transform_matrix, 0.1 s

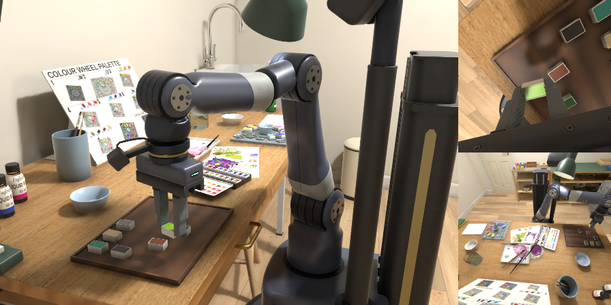R 248 432 69, 1 0 -100, 96 -29 1, 29. Base. Camera -57 970 402, 33 -89 -32, -94 -35 -1
matrix: 0.293 0.956 0.011 0.248 0.956 -0.293 0.003 0.432 0.006 0.010 -1.000 0.069; gripper: 0.029
base: 0.000 0.000 0.000

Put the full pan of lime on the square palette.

matrix: 0.431 0.902 0.022 0.265 0.902 -0.431 0.006 0.387 0.015 0.017 -1.000 0.079; gripper: 0.020
